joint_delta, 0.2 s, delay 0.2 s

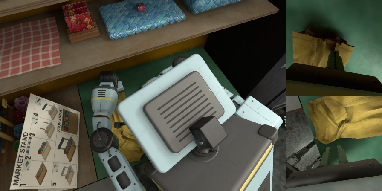R joints 124 6 -86 107 93 -90 35, 380 60 138, 3 6 -100, 92 -40 1, 22. L joints 117 -3 -83 44 -97 89 23, 643 -12 90, 5 -5 -100, -40 -92 3, 2. Torso joints 370. Base. Camera 127 216 980, 40 -33 -86, -70 -72 -4

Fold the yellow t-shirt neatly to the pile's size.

L500516501502501500486502 B500500500
